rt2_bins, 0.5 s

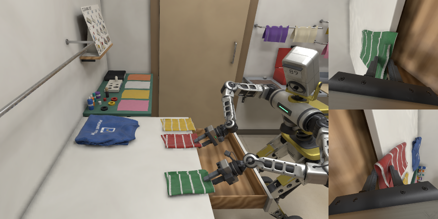R 598 4 779, 81 -11 -57, 57 -7 82, 36. L 637 283 784, 81 -10 -57, -57 7 -82, 29. Base. Camera 960 928 1526, -15 -87 -48, -99 16 2

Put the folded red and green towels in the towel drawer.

0 130 128 131 128 128 128 192 129 127 130 128 128 128 202 128 128 128
